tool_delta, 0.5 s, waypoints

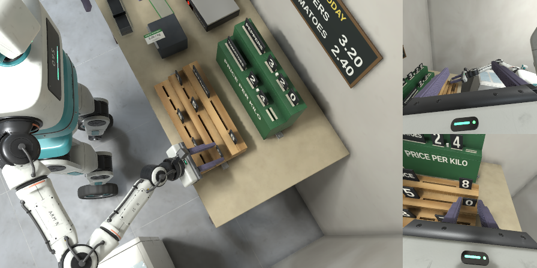R 66 1224 271, 72 58 39, 47 0 -88, 47. L -199 796 558, 42 20 -88, -81 -35 -47, 128. Base. Camera 1312, 1 96 27, 100 -2 0

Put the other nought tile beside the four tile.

R501499517 L500500500 B500500500
